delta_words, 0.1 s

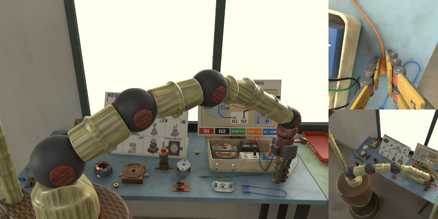R 463 764 913, 4 100 1, 26 0 -97, 10. Base. Camera 792, -1 44 90, 100 2 0

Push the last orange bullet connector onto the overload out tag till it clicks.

R left 6 up 46 away 11 tipaway 2 cw 1 tipright 8 close 9 B500500500
